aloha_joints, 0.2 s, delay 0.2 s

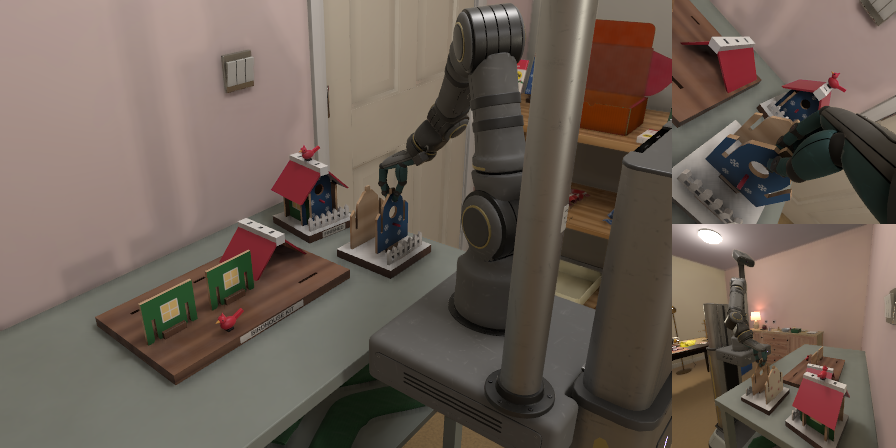R joints 22 11 -22 124 65 36 -96, 411 -195 151, 3 4 -100, 100 6 3, 1, tips 13 33 105, 18 47 105, 4 46 103. Torso joints 574. Base. Camera -310 777 688, 60 -66 -45, -75 -66 -3
[0.385, 0.196, -0.378, 2.159, 1.136, 0.629, -1.684, 0.01, 0.013, 0.033, 0.105, 0.018, 0.047, 0.105, 0.004, 0.046, 0.103, 0.574, 0.000, 0.000, 0.000]

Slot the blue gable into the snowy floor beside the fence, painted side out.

[0.396, 0.227, -0.367, 2.169, 1.194, 0.618, -1.746, 0.00, 0.013, 0.049, 0.098, 0.017, 0.040, 0.102, 0.004, 0.039, 0.100, 0.574, 0.000, 0.000, 0.000]
